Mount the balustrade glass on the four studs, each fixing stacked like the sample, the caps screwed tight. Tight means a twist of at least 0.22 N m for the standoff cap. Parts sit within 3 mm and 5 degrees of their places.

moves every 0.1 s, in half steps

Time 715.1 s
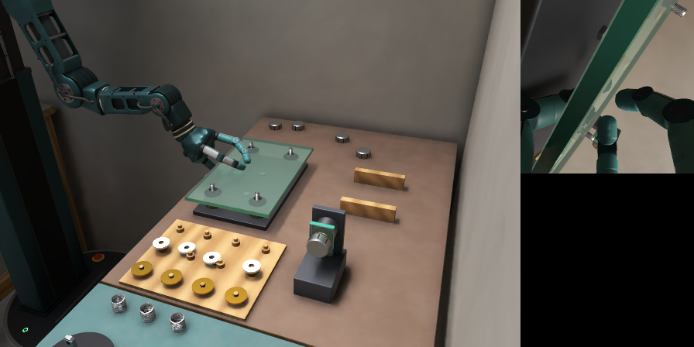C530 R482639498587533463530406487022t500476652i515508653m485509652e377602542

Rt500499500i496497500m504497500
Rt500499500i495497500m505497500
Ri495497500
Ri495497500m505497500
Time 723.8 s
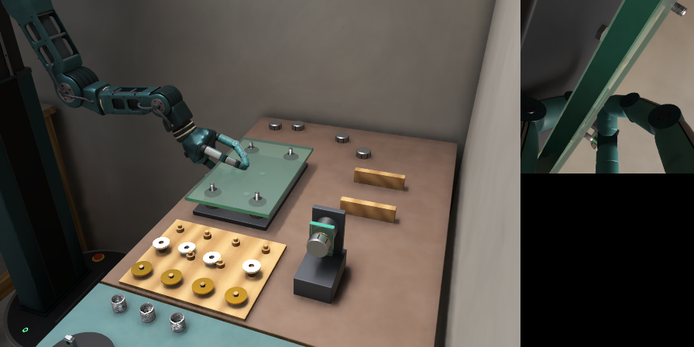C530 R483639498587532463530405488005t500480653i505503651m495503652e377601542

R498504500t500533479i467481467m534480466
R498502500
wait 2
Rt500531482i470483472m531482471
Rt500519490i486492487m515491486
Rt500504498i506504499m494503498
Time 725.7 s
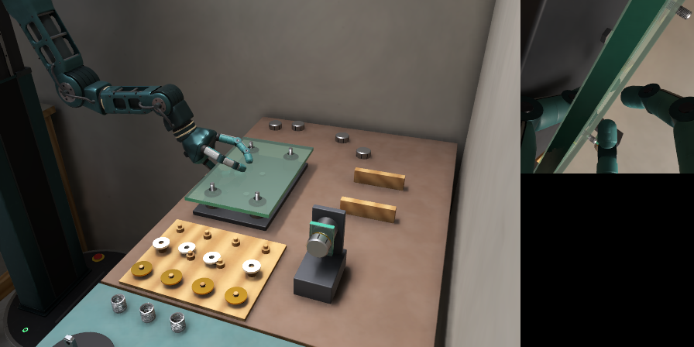C530 R483640498586535463533407486029t500478653i520512653m480511653e378601542

R480502508501500504500
R465500514503500505500
R452500519503500505500
R441500523503500507500
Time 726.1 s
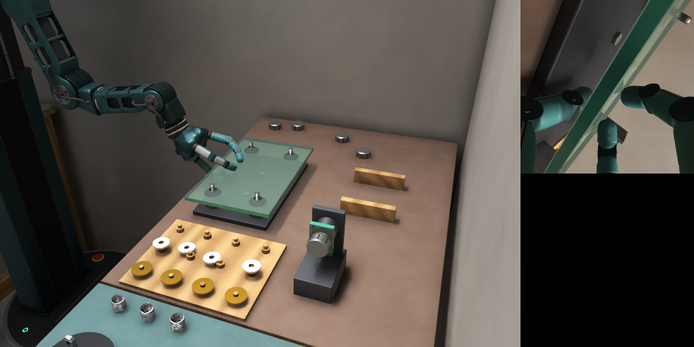C530 R475640501585539464536408485029t500478653i520512653m481511653e372603544

R436498527502500509500
R442486526504500509500
R457466521504500509500
R476444510504500509500
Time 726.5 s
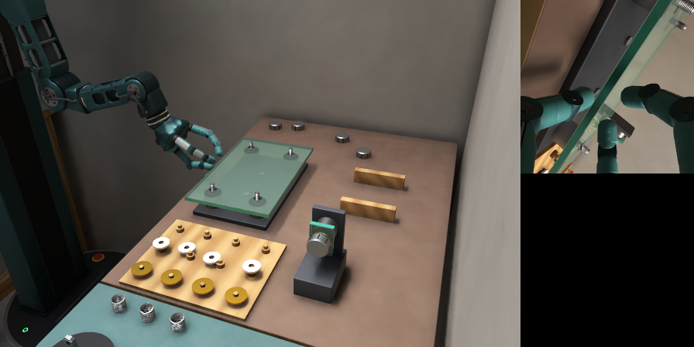C530 R463636506582546465542411482029t500478653i520512653m480511653e363606548

R496424501504500511500
R511420496504500511500
R518434493504500509500
R516458493503500507500
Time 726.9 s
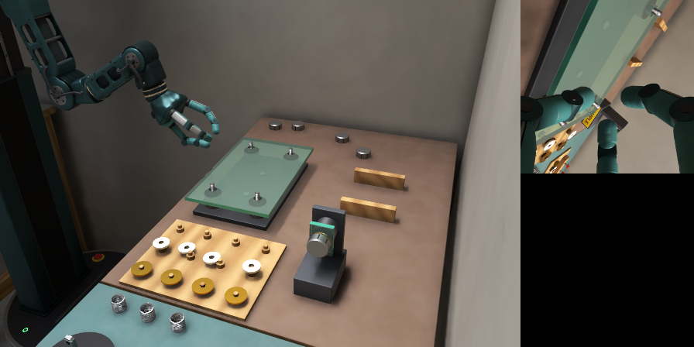C530 R463621506578553467549415479029t500478653i520512653m481511653e372603544

R509482496
hold
hold
hold
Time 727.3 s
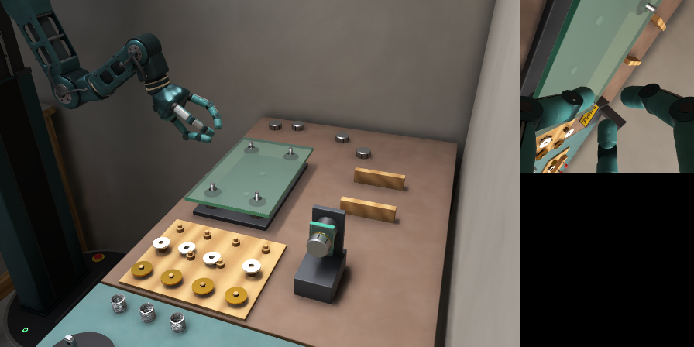C530 R464619506577554467550416479029t500478653i520512653m481511653e374603543

R493530503
R489558504500500498500
R487566506
R489564504499500496500
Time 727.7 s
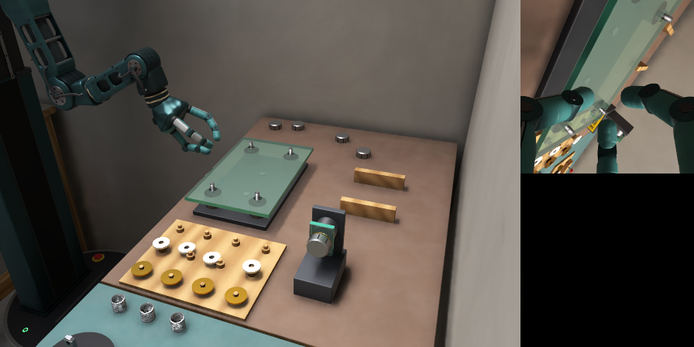C530 R463629506578554467549416479029t500478653i520512653m481511653e369604546

R504564499494500489500
R524558490492500480500
R546536480491500482500
R562512475494500487500
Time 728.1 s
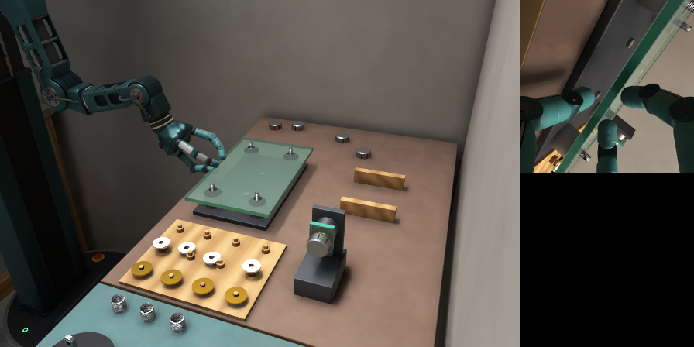C530 R468640504583543465539410483029t500478653i520512653m480511653e366605547

R564502473498500491500
R558500474497500493500
R546498480496500491500
R535498486496500491500
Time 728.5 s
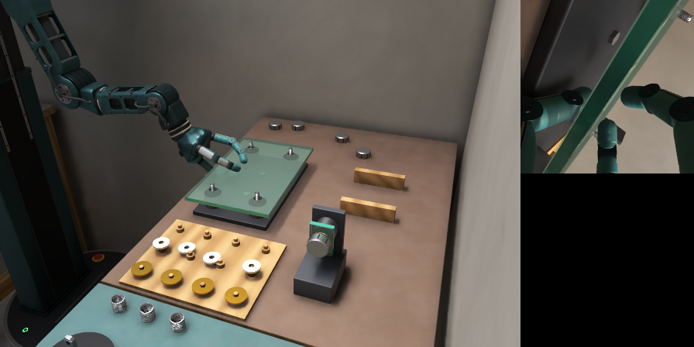C530 R480640499586536463533407486029t500478653i520512653m480511653e375602543

R518498493
hold
hold
Rt500503500i497498500m503498500
